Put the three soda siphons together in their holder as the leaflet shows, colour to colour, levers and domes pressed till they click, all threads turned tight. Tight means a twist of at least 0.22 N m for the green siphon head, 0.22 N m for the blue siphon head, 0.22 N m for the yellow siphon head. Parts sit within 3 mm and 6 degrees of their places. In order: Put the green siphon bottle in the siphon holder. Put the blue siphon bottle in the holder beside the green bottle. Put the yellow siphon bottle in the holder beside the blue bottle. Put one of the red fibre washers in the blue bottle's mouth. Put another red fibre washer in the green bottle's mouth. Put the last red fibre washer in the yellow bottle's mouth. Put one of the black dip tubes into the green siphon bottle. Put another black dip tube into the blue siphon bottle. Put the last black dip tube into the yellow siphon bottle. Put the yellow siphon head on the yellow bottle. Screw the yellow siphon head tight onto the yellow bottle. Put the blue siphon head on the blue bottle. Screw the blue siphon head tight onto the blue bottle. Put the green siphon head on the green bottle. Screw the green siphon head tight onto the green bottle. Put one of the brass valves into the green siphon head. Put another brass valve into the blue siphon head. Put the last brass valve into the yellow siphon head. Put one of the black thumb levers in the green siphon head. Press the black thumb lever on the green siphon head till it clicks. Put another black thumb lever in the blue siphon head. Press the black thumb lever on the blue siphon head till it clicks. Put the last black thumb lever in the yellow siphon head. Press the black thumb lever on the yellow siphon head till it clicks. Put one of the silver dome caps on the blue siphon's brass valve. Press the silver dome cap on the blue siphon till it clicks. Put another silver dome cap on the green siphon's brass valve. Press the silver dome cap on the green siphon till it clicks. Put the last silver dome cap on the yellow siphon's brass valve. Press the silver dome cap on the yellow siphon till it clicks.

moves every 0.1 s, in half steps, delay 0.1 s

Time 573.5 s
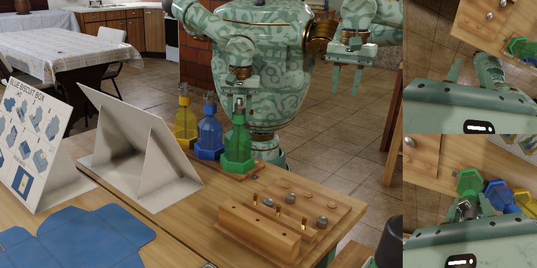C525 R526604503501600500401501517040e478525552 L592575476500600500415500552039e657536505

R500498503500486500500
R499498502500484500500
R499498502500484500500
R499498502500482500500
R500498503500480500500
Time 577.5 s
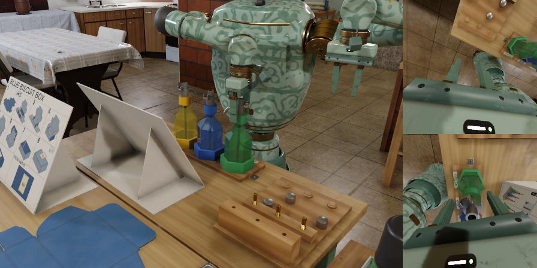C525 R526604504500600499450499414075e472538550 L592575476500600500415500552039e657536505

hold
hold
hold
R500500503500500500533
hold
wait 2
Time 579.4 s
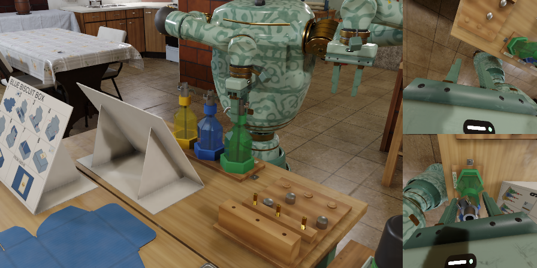C525 R526604503500600499450500414056e472538550 L592575476500600500415500552039e657536505

R500498500500500500491
hold
hold
hold
R499500502500500500497
R499500502500500500496
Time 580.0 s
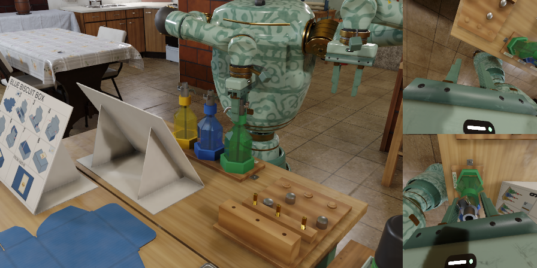C525 R526604503500600499450500414044e472538550 L592575476500600500415500552039e657536505

hold
R502498501500500500497
hold
R500500500500500500497
hold
hold
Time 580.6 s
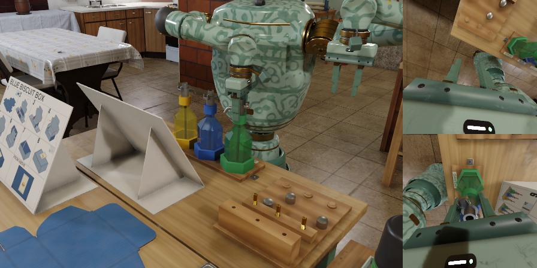C525 R526604503501600500450500414040e472538550 L592575476500600499415500552039e657536505

R500500500500500500496
R500500500500500500509
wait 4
R500500500500504500490
R500500500500508500500
R500500500500512500500e504488501
R500500500498512499500
R500500500500512500500
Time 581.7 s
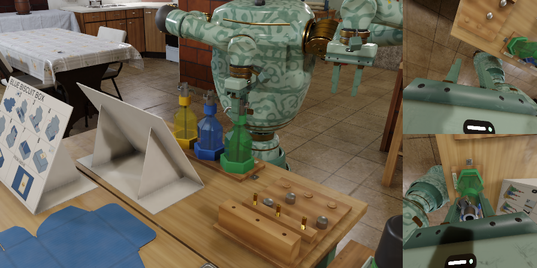C525 R526604503501600500444500417040e472537550 L592575476500600499415500552039e657536505

R500500500500520500500
R499500502500554500500
R499500502500588500500
R500500500501602498500
R500502500501598498500
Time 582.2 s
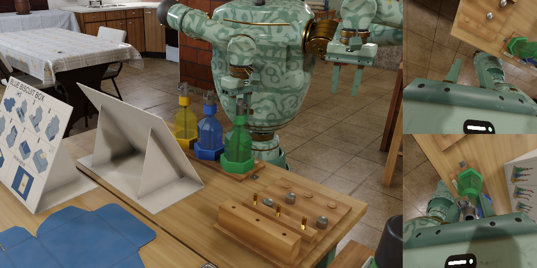C525 R526604503501600499412500453040e474532551 L592575476500600499415500552039e657536505

R500502500500566500500
R500502500500526500500
R500502500501508498500
R499502502501504498500
hold
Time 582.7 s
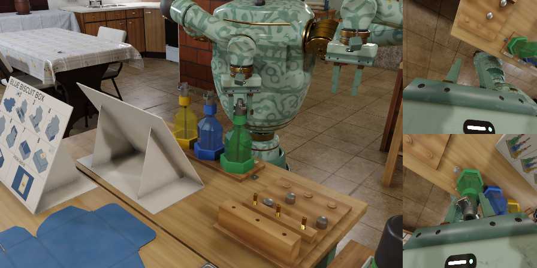C525 R526604503500600499400500493040e477527551 L592575476500600500415500552039e657536505

hold
hold
R500502500500502500500
R500502500500506500500
R500500500501510498500
R499500502501510498500
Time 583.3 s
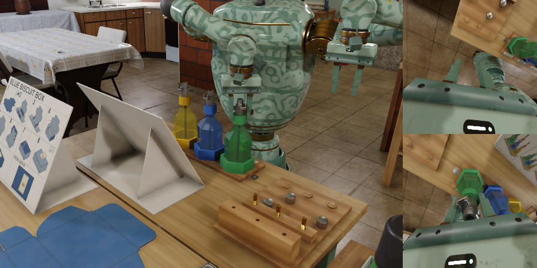C525 R526604503500600499400500497040e477527552 L592575476500600499415500552039e657536505

R499500502500508500500
R502500501500508500500
R500500500500510500500
R500500500501510498500
R499500502501510498500
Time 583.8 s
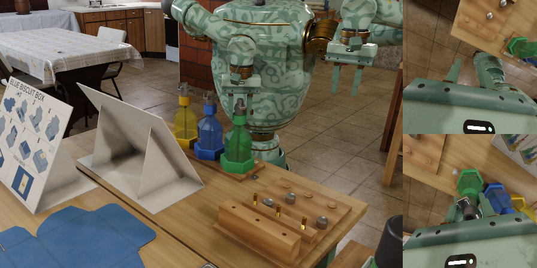C525 R526604503500600499400500507040e477526552 L592575476500600499415500552039e657536505

R499500502501510498500
R500500500501510498500
R502502501500510500500
R502502501500510500500
R500500500501510498500
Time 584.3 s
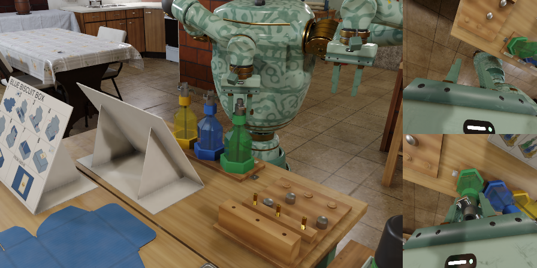C525 R526604503500600499401500516040e478525552 L592575476500600499415500552039e657536505

R499500502501510498500
R500502503501510498500
R502502501500510500500
R502502501500510500500
R500502500501510498500
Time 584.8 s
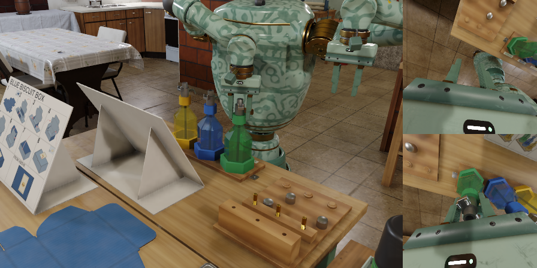C525 R526604503500600499403500524040e479524552 L592575476500600499415500552039e657536505

R499500502501510498500
R499500502501510498500e494508498
R500500500501510498500
R502500501501510498500
R502502501501512498500
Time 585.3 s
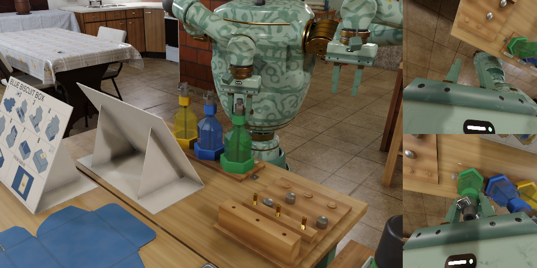C525 R526604503500600499406501534040e478524552 L592575476500600499415500552039e657536505

R502502501501512498500
R499502502501510498500
R499502502501510498500
R500502500501510498500
R502502501501510498500
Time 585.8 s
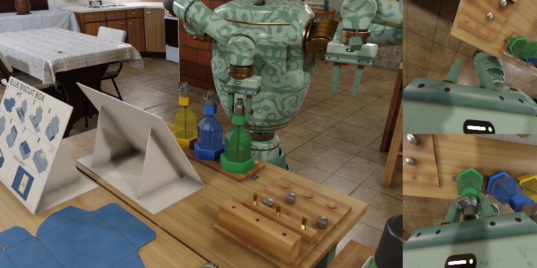C525 R526604503500600499409501542040e479523552 L592575476500600500415500552039e657536505

R502502501500510500500
R502502501501510498500e496506499
R499500502501510498500e487510501
R499500502500510497500
R500500500501510498500e490510500
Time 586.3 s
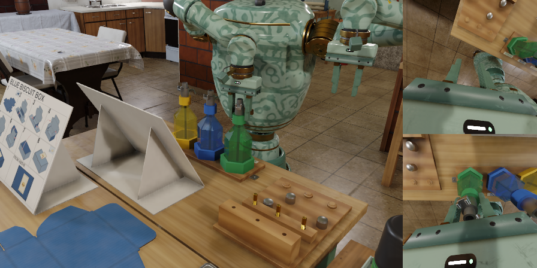C525 R526604503500600499414500551040e479524552 L592575476500600500415500552039e657537505

R502502501501512498500
R500502500501512498500
R499500502500510497500
R500502503500510497500
R502502501500510500500
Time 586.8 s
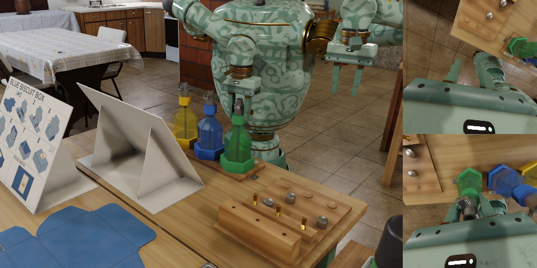C525 R526604503500600499420501559040e478524552 L592575476500600499415500552039e657537505

R502502501500510500500
R500502500501510498500
R500502500500510497500
hold
hold
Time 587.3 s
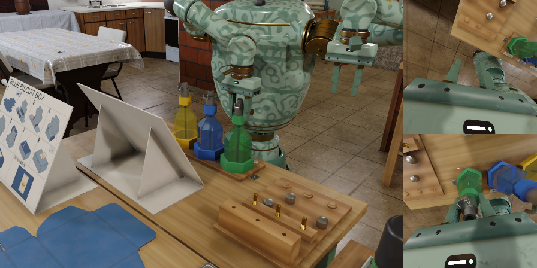C525 R526604503500600499425500566040e479523552 L592575476500600499415500552039e657537505

R500502500500508497500
R500502500500514497500e493506500
R500502500500516497500e491510499
R500502500500516497500e490508500
R502502501500516497500
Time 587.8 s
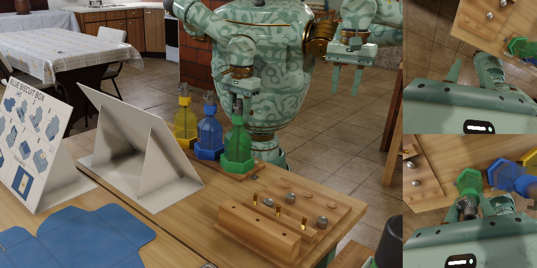C525 R526604503500600499431500572040e479524552 L592575476500600500415500552039e657537505

R502502501500516497500
R500502500498516499500
R500502500498516499500
R500502500498518499500e496504499
R500500500500518497500
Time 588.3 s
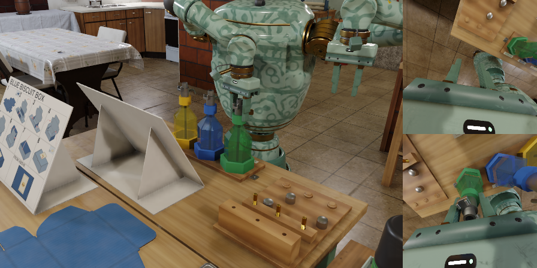C525 R526604503500600499440500580040e479523552 L592575476500600499415500552039e657537505

R498500499500514497500
R498500499498512499500e496504499
R498500499500510500500
R500500500500498500500
hold
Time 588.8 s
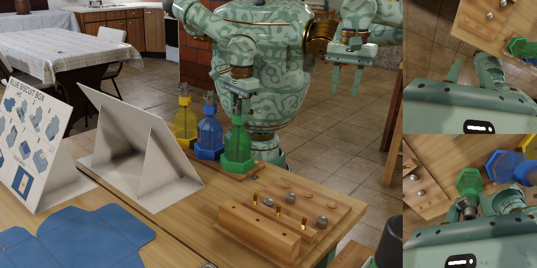C525 R526604503500600500446500584040e478525552 L592575476500600499415500552039e657536505

hold
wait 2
R499500502500500500522
hold
hold
R502498501
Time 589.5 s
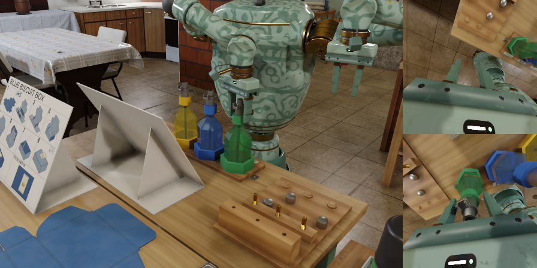C525 R526604503500600500446500584062e478525552 L592575476500600500415500552039e657536505

hold
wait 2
R499478502 L491512486500502500487
R499454502 L479528467500504500500e478502479
R498428503 L469544448500506500500e468506469
R494412505500498500500 L461556432500508500500e456500463
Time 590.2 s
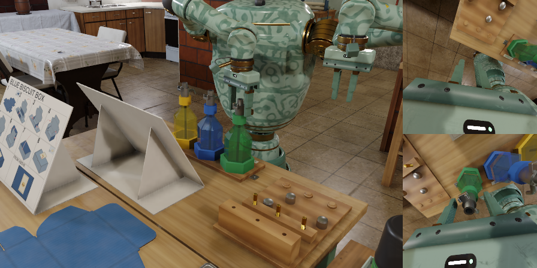C525 R526597503500600500445500584062e478522553 L589579471500600500416500554026e655536503

R478418516500496500500e473468527 L455562425499508502500
R459438532500496500500e454474533 L454564424499508502500
R437464546500494500500e435480542 L454564424499508502500
R422482557502490501500 L453564421497508500500
R414492564502488501500 L453566421497508500500
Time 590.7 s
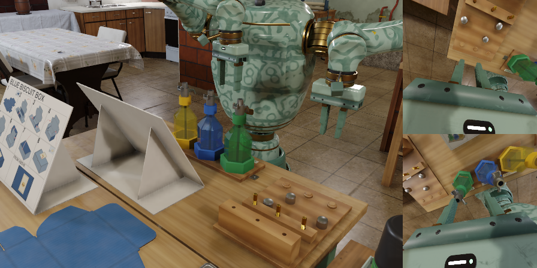C525 R518581509500600499443501582062e469513561 L579595453500600501420499560026e640537492

R413494565502490501500 L454564424497508500500
R414496566502490501500 L454564424497508500500
R414496566502490501500 L454564424497510500500
R413496565502490501500 L457564424497510500500
R413496565502490501500 L459562431496508502500
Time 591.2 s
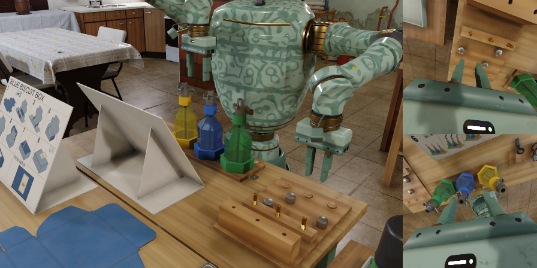C525 R493579528500600499434501575062e447513580 L565615431501600501426500567026e618545482

R413498565502488501500 L471560452
R414496566502488501500 L486552475497502500500
R414496566502490501500 L494534488
R414496566502490501500 L496520495
R413496565502490501500
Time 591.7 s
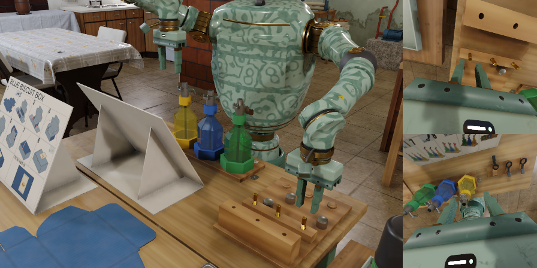C525 R470578545500600499427501568062e432518604 L560628422500600501428500569026e600557480

R413496565502490501500 L500502500
R414496566502490501500
R414496566502490501500
R414496566502490501500
R416496565502490501500
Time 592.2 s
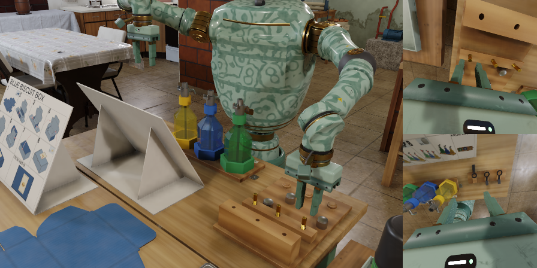C525 R447576562501600499420502561062e425528629 L560629421500600500428500569026e599557480

R417496563503490502500
R422496559503490502500
R436498547502492501500
R453498537502494501500
R471500523
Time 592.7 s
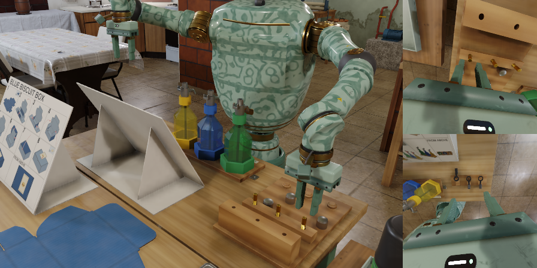C525 R428576576501600499416501554062e426539646 L560629422500600500428500569026e600557480

R483500513502498501500
R492500507
hold
hold
hold
L500508500
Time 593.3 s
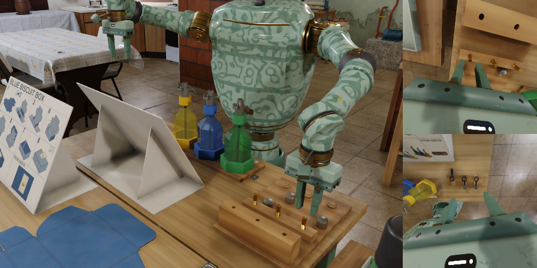C525 R424575579500600500415500552062e427541648 L560629421500600500428500569026e599557480

L500518500
L500522500
L500520500
L500514500
L500510500
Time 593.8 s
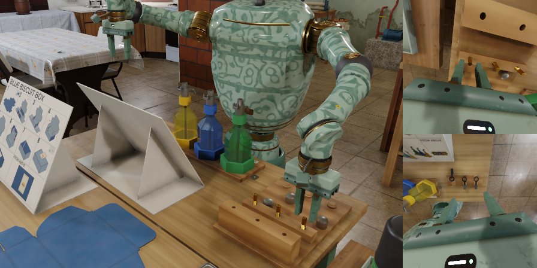C525 R424576579500600500415500552062e427541648 L560633421500600500428500569026e598560481

hold
hold
L502500501
L502500501500500500474
hold
hold
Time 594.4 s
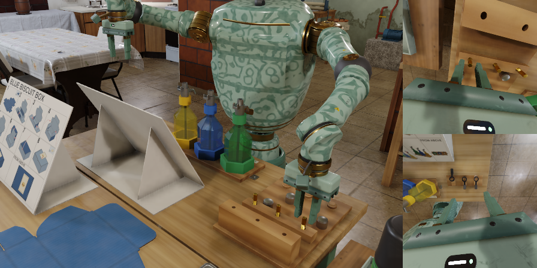C525 R424576579500600500415500552062e427541648 L560634421500600500428500569024e597561481

hold
hold
hold
L500476500
L500450503e514468495
L501424506e521452495
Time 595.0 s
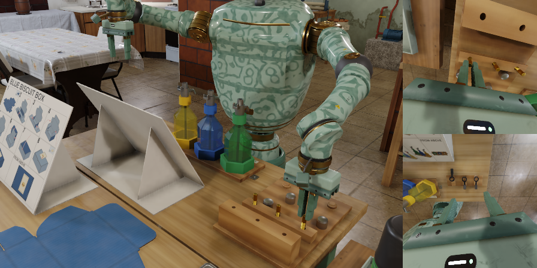C525 R424576579500600500415500552062e427541648 L559631421500600500428500569009e598560481

L498410513e526446499
L487416535e536446502
L478432561
L472444579
L468448588
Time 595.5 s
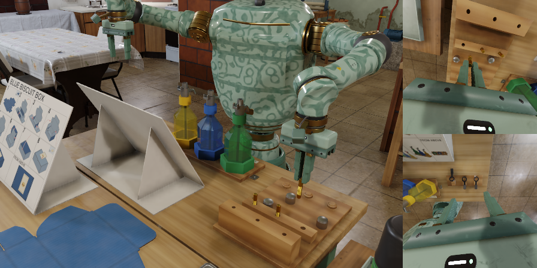C525 R424576579500600500415500552062e427541648 L556611430500600499428501569009e607546481

L467450592
L466448594
L466448594
L466450594
L465450596e493452512
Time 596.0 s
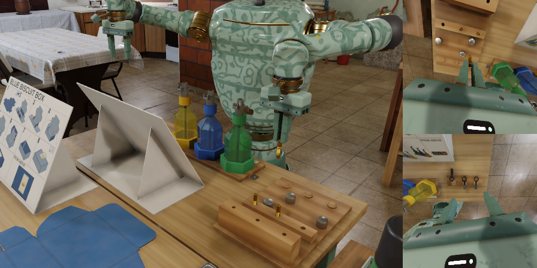C525 R424576579500600500415500552062e427541648 L547597454500600499428501569009e614536483

L465450596
L464450593
L464450593
L464448593
L466448594
